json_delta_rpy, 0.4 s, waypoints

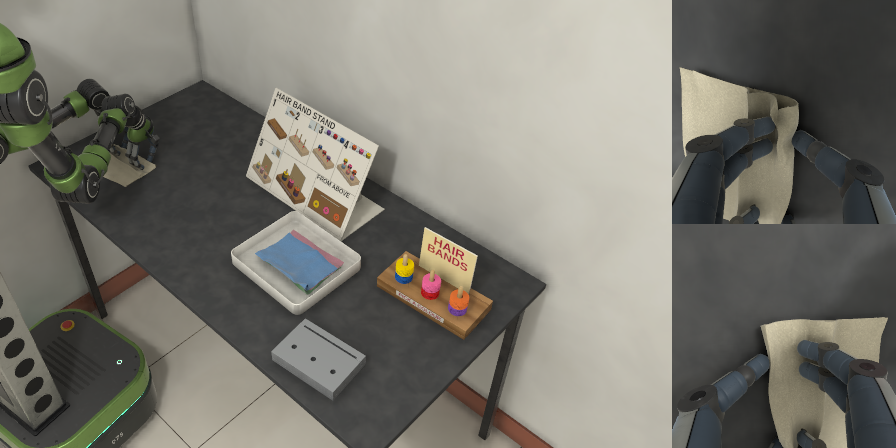R 538 9 800, -13 0 -99, -99 0 13, 27, tips 0 -22 146, 12 21 147, -12 21 147. L 541 130 798, -13 -1 -99, 99 2 -13, 16, tips 0 16 145, 12 -17 146, -12 -18 146. Base. Camera -557 -1543 2214, 59 42 -69, 58 -81 0

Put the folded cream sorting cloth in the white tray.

{"right": {"position": {"x": -4.2, "y": 0.5, "z": -4.1}, "rotation": {"roll": -0.1, "pitch": -0.8, "yaw": 0.2}, "grip": 0.00, "thumb": {"thumb_x": 0.0, "thumb_y": 18.4, "thumb_z": -6.4}, "index": {"index_x": 0.0, "index_y": -14.3, "index_z": -4.3}, "middle": {"middle_x": 0.0, "middle_y": -14.4, "middle_z": -4.3}}, "left": {"position": {"x": -2.7, "y": 0.6, "z": -1.7}, "rotation": {"roll": 0.4, "pitch": -0.7, "yaw": 0.0}, "grip": 0.08, "thumb": {"thumb_x": 0.0, "thumb_y": -5.4, "thumb_z": -1.9}, "index": {"index_x": 0.0, "index_y": 5.0, "index_z": -1.6}, "middle": {"middle_x": 0.0, "middle_y": 4.4, "middle_z": -1.4}}}
